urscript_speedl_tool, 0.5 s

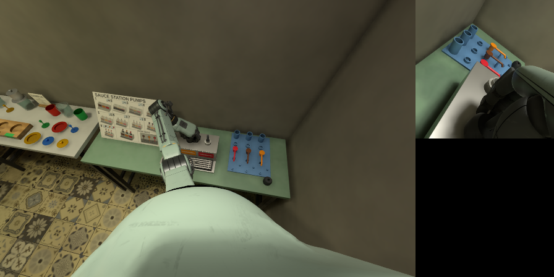R -104 810 552, 0 100 1, 98 0 -21, 39, tips 20 27 149, 31 86 150, 8 85 150, -14 51 68. Base. Head -8 56. Camera 945, 0 83 56, 100 0 0

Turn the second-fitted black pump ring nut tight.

speedl(in_tool([0.000, 0.001, 0.000, -0.01, 0.01, 0.25]), a=5)
rq_move(163)
set_thumb([-0.006, -0.024, 0.004])
set_index([0.002, 0.018, 0.003])
set_middle([0.000, 0.014, 0.004])
set_ring([0.000, 0.000, 0.002])
set_base([0.000, 0.000, 0.000])
set_head([0.00, 0.00])
